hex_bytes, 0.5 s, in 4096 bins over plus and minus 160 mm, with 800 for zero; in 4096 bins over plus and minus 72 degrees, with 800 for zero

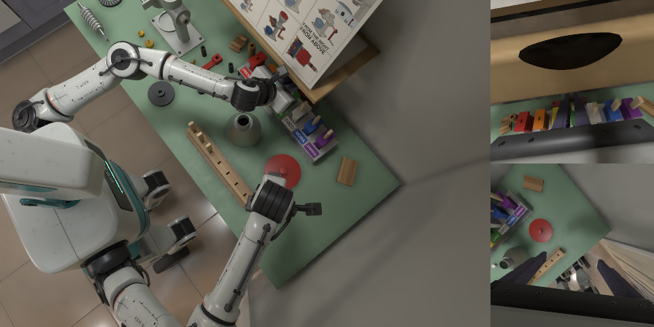R 48 804 63, 0 100 0, -23 0 -97, 128. L 156 871 454, 60 64 47, 61 0 -79, 9. Camera 1063, 0 97 23, 100 0 0

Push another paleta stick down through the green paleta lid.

80080080080080080000063880397E800800800F3A
